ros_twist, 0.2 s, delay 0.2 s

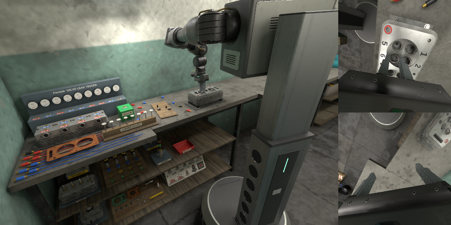R 450 -260 1103, 0 0 -100, 48 88 0, 110. L 487 98 907, -18 -5 -98, 95 25 -19, 26. Base. Camera -598 596 1341, 87 -19 -45, -24 -97 -6

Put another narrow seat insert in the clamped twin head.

right_twist: {linear: {x: 0.000, y: 0.000, z: 0.000}, angular: {x: 0.00, y: 0.00, z: 0.00}}
right_gripper: {position: 0.110}
left_twist: {linear: {x: 0.000, y: -0.002, z: -0.001}, angular: {x: 0.00, y: 0.00, z: 0.00}}
left_gripper: {position: 0.041}
cmd_vel: {linear: {x: 0.000, y: 0.000}, angular: {z: 0.00}}
